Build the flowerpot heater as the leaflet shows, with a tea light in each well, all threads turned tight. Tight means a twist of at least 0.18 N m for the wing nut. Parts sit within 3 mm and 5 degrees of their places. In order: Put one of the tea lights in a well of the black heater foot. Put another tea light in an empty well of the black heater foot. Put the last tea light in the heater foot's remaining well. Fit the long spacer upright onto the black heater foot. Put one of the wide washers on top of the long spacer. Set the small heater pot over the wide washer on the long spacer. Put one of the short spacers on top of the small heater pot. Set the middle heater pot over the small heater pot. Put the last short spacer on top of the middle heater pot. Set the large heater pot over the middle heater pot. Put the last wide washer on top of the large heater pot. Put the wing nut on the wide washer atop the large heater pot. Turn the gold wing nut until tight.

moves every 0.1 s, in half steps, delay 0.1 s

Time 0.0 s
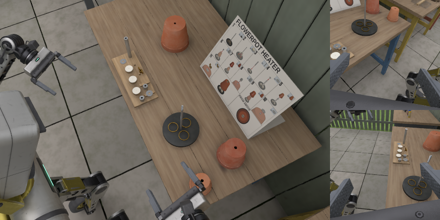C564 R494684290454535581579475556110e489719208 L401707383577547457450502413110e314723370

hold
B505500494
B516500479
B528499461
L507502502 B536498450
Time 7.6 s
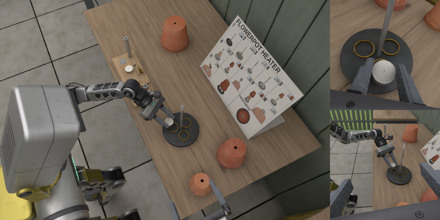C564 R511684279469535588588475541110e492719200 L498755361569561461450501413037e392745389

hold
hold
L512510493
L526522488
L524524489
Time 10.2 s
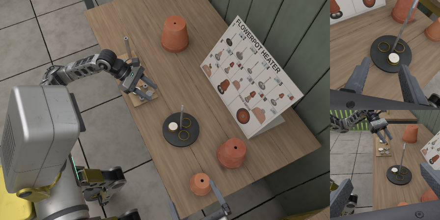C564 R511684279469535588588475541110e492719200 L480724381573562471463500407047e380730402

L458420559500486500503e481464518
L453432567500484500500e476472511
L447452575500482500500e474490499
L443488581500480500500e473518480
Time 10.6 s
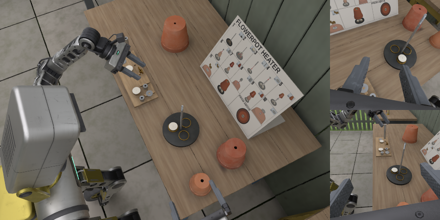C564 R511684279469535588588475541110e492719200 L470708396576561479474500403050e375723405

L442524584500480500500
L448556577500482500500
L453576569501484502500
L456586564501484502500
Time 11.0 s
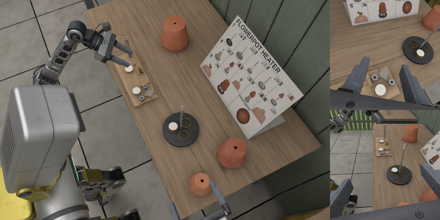C564 R511684279469535588588475541110e492719200 L458714413579561490488500401050e369730398

L458588559501484502500
L458588559500484500500
L458586559500486500500
L461580555501488502500
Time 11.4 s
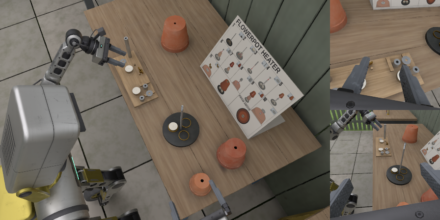C564 R511684279469535588588475541110e492719200 L448733426579561499499500400050e363740386

L466568547501488502500
L476548533500490500500
L487526518
L495510508
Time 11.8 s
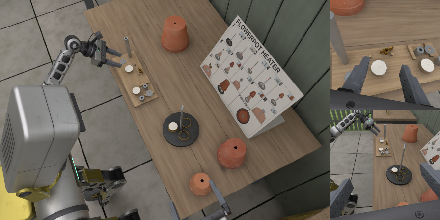C564 R511684279469535588588475541110e492719200 L442746435579561505507500400050e361744379

L499504503
hold
hold
L517516500
L532532501
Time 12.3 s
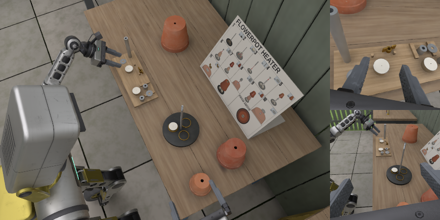C564 R511684279469535588588475541110e492719200 L441747435579561505507500400050e361744379

L537542503e525516497
L533544503
L524540502
L511534500
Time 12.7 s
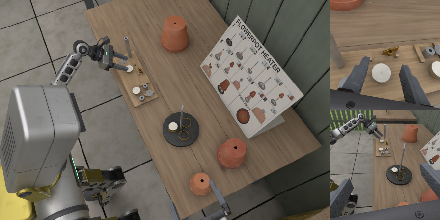C564 R511684279469535588588475541110e492719200 L449756436579561505506500400050e365747379

L504528500
L500524500
L500516500
L500508500
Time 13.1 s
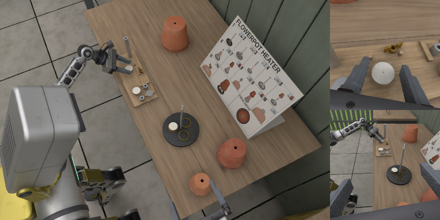C564 R511684279469535588588475541110e492719200 L450762436579561505507500400050e366748377

hold
hold
L500500500500500500483
hold
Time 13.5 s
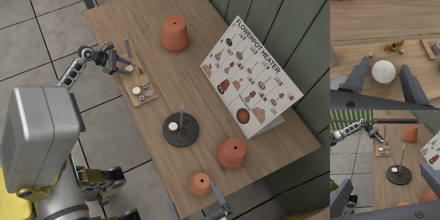C564 R511684279469535588588475541110e492719200 L450763436579561505507500400050e366748377

hold
hold
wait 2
L500474500
L505450496500502500500
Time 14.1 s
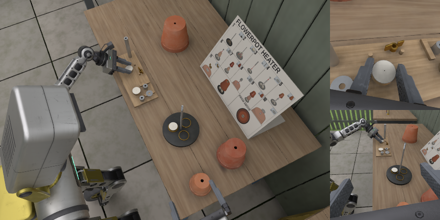C564 R511684279469535588588475541110e492719200 L450763436579561505507500400037e366748377

L519450482500512500500
L537462467500524500500e519488527
L550478456500532500500e528490528
L556490449500536500500e532490529
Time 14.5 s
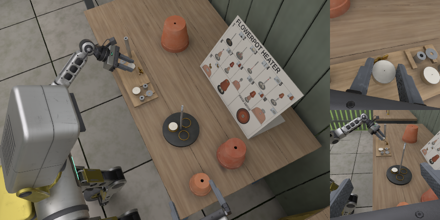C564 R511684279469535588588475541110e492719200 L456753431579561495494500400037e368746382

L555496447500538500500e535492530
L555496447500538500500e541490529
L556494449500536500500e545490528
L556494449500536500500e550488526
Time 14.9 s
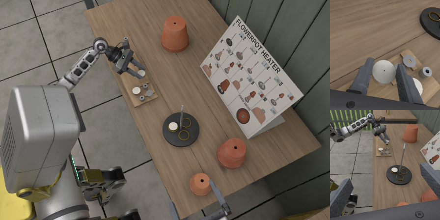C564 R511684280469535588588475541110e492719200 L468752419574562473466500406037e376744388

L555496447500538500500e555488522
L554494450500538500500e561488520
L554494450500536500500e566488516
L554494450500536500500e571488512
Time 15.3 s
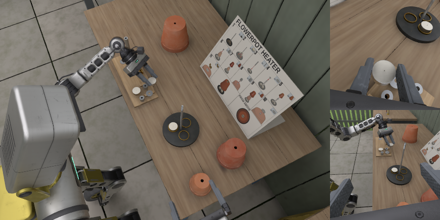C564 R511684279469535588588475541110e492719200 L481751408563562453441500419037e388741394

L553494448499538498500e575486506
L552496451499538498500
L552496451500536500500
L552494451500536500500
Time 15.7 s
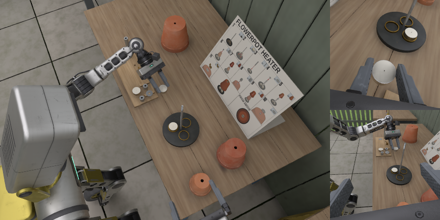C564 R511684279469535588588475541110e492719200 L492750396548561437420500440037e405737395

L553494452502536499500
L551496453502536499500
L552498451500536500500
L552502446500536500500
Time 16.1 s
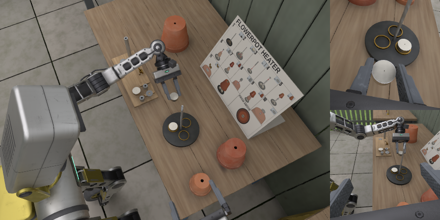C564 R511684279469535588588475541110e492719200 L504749386528561426406500465037e423730394

L546514440500530500500
L536526435500522500500
L522532445502512499500
L510530460
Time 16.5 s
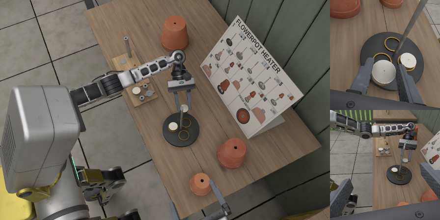C564 R511684279469535588588475541110e492719200 L513752372512561422401500485037e440722387

L503518480
L502506493
hold
hold
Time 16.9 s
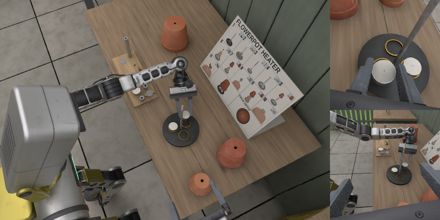C564 R511684279469535588588475541110e492719200 L514756368512562422401501486037e440724384

L501510485
L503520473
L503522475
L501520487e501512487
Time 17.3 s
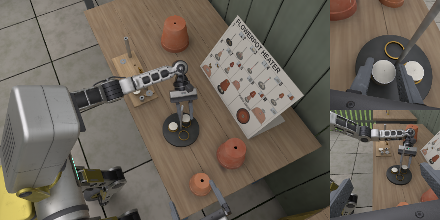C564 R511684279469535588588475541110e492719200 L514758364512562422401501486037e440726383

L500518494
L499516498
L500512500
L500506500500500500510
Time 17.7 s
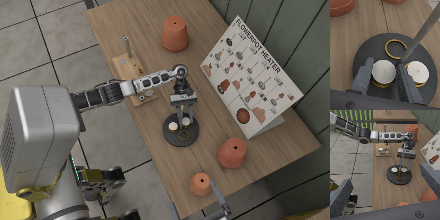C564 R511684279469535588588475541110e492719200 L514762363512562422401500486037e440728381

L500500500500500500507
hold
hold
hold
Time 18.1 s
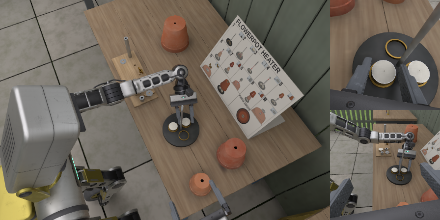C564 R511684279469535588588475541110e492719200 L514763363512562422401500486044e440728381

hold
L499478509
L497454520
L491444544500498500500
L481446563500492500500
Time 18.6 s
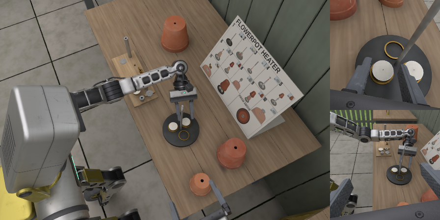C564 R511684279469535588588475541110e492719200 L514756366512562422401500486044e440727383

L465458560500482500500
L450470544498470501503e416536544
L444478532498466501500
L442480526498466501500
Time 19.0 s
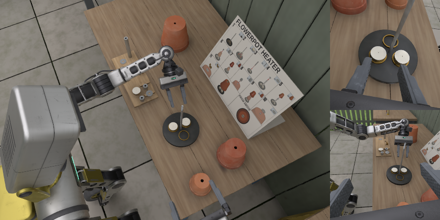C564 R511684279469535588588475541110e492719200 L505748378525562425405500469047e429728391

L443482526500464500500
L444482527500464500500
L444480527500466500500
L444480527500466500500
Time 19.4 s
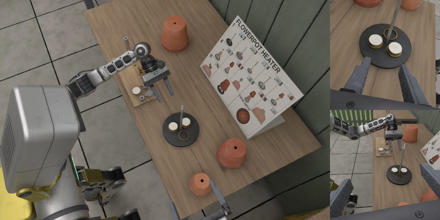C564 R511684279469535588588475541110e492719200 L493743384544562435417500444047e408735396

L444482527497464499500e414512498
L442484528497464499503e417512490
L443488530500466500500
L444490532500466500500
